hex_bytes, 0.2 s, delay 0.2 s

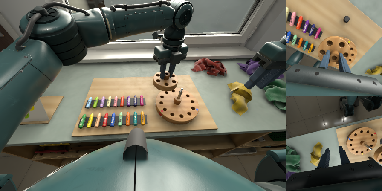R 350 227 247, 0 100 0, -100 0 -5, 29. L 97 284 366, 0 100 0, 93 0 36, 27. Base. Head -3 49. Camera 466, 0 75 66, 100 0 0

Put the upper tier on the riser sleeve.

80180081E800800800BCF6E78C07B97FC7FC76CD53800800800800800
